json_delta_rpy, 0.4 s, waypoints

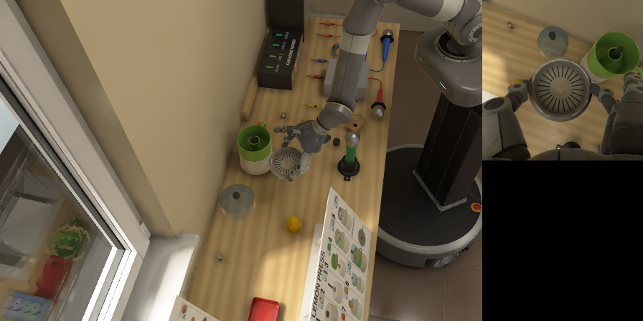R 650 8 195, 56 -15 -82, -24 -97 1, 109, tips 0 -71 176, 30 114 166, 0 62 178, -30 110 168. Base. Camera 998 915 1595, -11 -56 -82, -93 34 -11

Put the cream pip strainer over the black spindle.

{"arm": {"position": {"x": 48.7, "y": -78.0, "z": 31.7}, "rotation": {"roll": -0.1, "pitch": 0.1, "yaw": 0.9}, "grip": 0.62, "thumb": {"thumb_x": 0.0, "thumb_y": 20.2, "thumb_z": 1.0}, "index": {"index_x": 0.0, "index_y": -7.6, "index_z": 4.4}, "middle": {"middle_x": 0.0, "middle_y": -30.0, "middle_z": -2.0}, "ring": {"ring_x": 0.0, "ring_y": -4.6, "ring_z": 2.8}}}
